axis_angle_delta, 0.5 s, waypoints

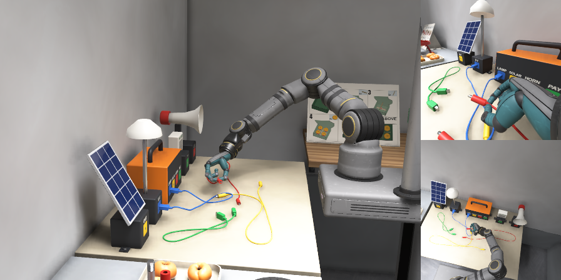R 502 57 54, -21 63 -75, 94 33 1, 0, tips 15 30 91, 16 44 92, 6 37 53. Base. Camera 312 1551 579, 14 -96 -25, -99 -15 1

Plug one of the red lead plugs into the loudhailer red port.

position: 1.5 -12.6 0.5; rotation: -0.04 0.01 -1.00 40.4; thumb: 0.1 1.2 -0.6; index: 0.3 -1.1 -0.8; middle: 0.0 0.0 0.1
base: 0.0 0.0 0.0
